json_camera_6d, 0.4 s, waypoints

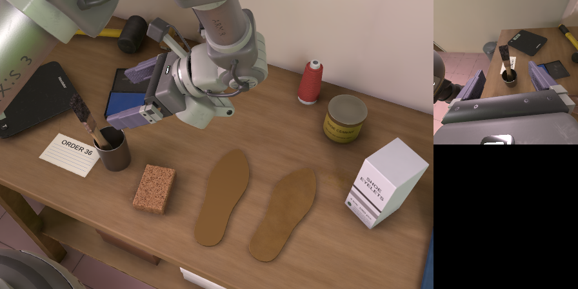R -152 -79 742, -84 19 51, 16 -81 56, 94. Camera 1500, -2 -57 -82
{"arm": {"position": [-0.152, -0.079, 0.742], "rotation": [-0.520, -0.553, -0.651, 0.157, -0.811, 0.564], "gripper": 0.094}}

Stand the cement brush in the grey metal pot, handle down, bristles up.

{"done": true}
